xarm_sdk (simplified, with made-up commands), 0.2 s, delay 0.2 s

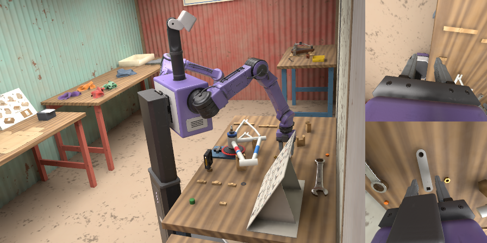R 518 -215 58, 1 0 -100, -69 73 -1, 45. L 471 420 171, 0 0 -100, 65 -76 0, 44. Base. Camera -534 -1578 933, 32 88 -35, 92 -38 -13
right.set_servo_cartesian([517.8, -215.4, 58.2, -179.5, 0.1, -136.7])
right.set_gripper_position(406)
left.set_servo_cartesian([470.6, 419.6, 171.2, -179.8, 0.1, 40.5])
left.set_gripper_position(401)
base.move(0.0, 0.0, 0.0)

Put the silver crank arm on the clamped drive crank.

right.set_servo_cartesian([517.6, -216.6, 32.8, -179.5, 0.1, -136.7])
left.set_servo_cartesian([470.8, 419.1, 171.3, -179.7, 0.1, 40.5])
base.move(-0.1, 0.0, 0.0)
